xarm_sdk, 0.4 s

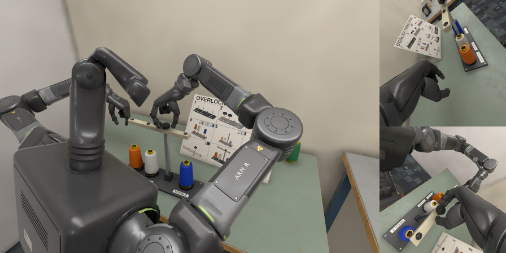R 401 99 1005, 0 0 -100, -50 87 0, 35, tips 15 22 124, 24 72 125, 6 71 125, -9 39 63, -21 38 57. L 404 401 908, 0 0 -100, -50 87 0, 17, tips 15 -25 124, 15 -70 126, 6 -43 74, -9 -40 66, -21 -39 59. Base. Camera -30 -364 1333, 68 56 -47, 64 -77 1
right.set_servo_cartesian([400.7, 99.3, 1004.7, -179.9, 0.1, -150.3])
right.set_gripper_position(311)
right.move_thumb(14.7, 21.6, 124.1)
right.move_index(23.6, 72.0, 125.5)
right.move_middle(6.0, 71.4, 125.0)
right.move_ring(-9.4, 39.4, 63.5)
right.move_little(-21.0, 38.0, 57.0)
left.set_servo_cartesian([404.2, 401.2, 908.3, -179.8, 0.1, -150.1])
left.set_gripper_position(147)
left.move_thumb(15.4, -24.8, 124.3)
left.move_index(15.1, -69.6, 125.9)
left.move_middle(6.1, -43.4, 73.9)
left.move_ring(-9.5, -40.0, 66.2)
left.move_little(-21.1, -39.4, 59.2)
base.move(0.0, 0.0, 0.0)

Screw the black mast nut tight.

right.set_servo_cartesian([400.9, 100.2, 1004.0, -180.2, -0.1, -114.0])
right.set_gripper_position(241)
right.move_thumb(14.8, 26.6, 124.1)
right.move_index(23.5, 67.0, 125.5)
right.move_middle(6.0, 67.4, 125.0)
right.move_ring(-9.5, 40.5, 66.3)
right.move_little(-21.1, 39.1, 59.5)
left.set_servo_cartesian([404.8, 401.3, 907.6, -179.8, 0.0, -150.1])
left.set_gripper_position(146)
left.move_thumb(15.0, -24.3, 124.3)
left.move_index(15.1, -69.5, 125.2)
left.move_middle(6.3, -43.5, 73.9)
left.move_ring(-9.6, -40.3, 65.5)
left.move_little(-21.3, -39.5, 59.1)
base.move(-0.1, -0.1, 0.0)
